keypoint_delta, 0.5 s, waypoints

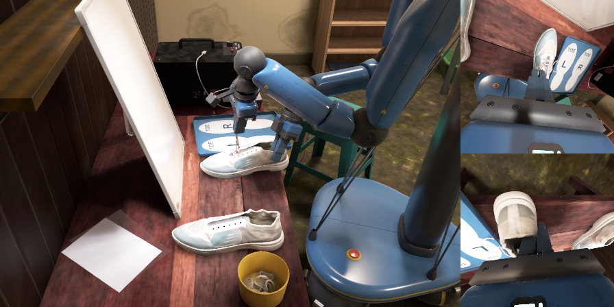R 148 767 1018, -34 89 -30, 34 -19 -92, 9. L 29 607 934, -9 96 25, -24 -26 93, 2. Base. Camera 825, 1 60 80, 100 -1 0

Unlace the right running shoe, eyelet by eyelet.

R500503500504500492499503508 L460600459540508477541502467 B500501500
